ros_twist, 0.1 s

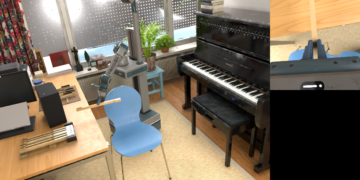R 609 429 102, 43 -16 -89, -35 -94 0, 11. Base. Camera 1316 2066 1039, -50 -75 -44, -79 60 -12

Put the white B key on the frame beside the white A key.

twist: {linear: {x: -0.001, y: 0.002, z: 0.004}, angular: {x: 0.00, y: 0.00, z: 0.00}}
gripper: {position: 0.000}
cmd_vel: {linear: {x: 0.092, y: 0.000}, angular: {z: 0.00}}
